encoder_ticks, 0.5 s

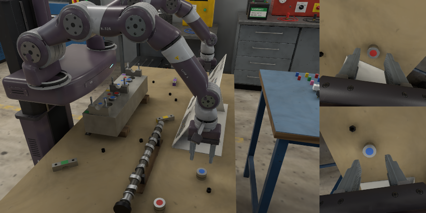R joints -3 61 16 66 0 38 -87, 554 -163 81, -1 0 -100, -100 0 1, 50. L joints 30 63 17 57 0 44 -106, 508 445 87, -1 0 -100, 97 25 -1, 50. Torso joints 795. Base. Camera 576 -812 627, -21 84 -49, 97 24 0
2016,2737,2231,2796,2051,2479,1057,50,2387,2764,2236,2696,2047,2549,847,50,795,0,0,2048

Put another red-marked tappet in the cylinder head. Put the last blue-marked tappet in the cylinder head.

2018,2769,2225,2767,2048,2476,1057,50,2379,2806,2231,2664,2051,2538,861,50,795,0,0,2048
